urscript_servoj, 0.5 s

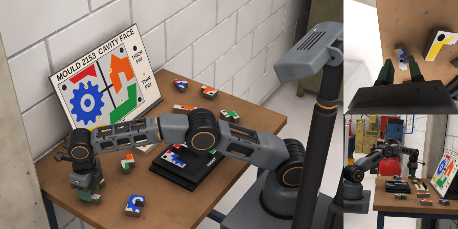R joints -41 54 45 0 80 25, 520 405 45, 0 0 -100, 27 -96 0, 36. Torso joints 384. Base. Camera -335 1098 1165, 48 -63 -62, -80 -60 -2
servoj([-0.7218, 0.9437, 0.7927, 0.0008, 1.4035, 0.4449])
rq_move(157)
set_torso([0.384])
set_base([0.000, 0.000, 0.0000])

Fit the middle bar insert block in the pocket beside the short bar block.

servoj([-0.7177, 0.9446, 0.8372, -0.0006, 1.3488, 0.4411])
rq_move(179)
set_base([0.000, 0.000, 0.0003])
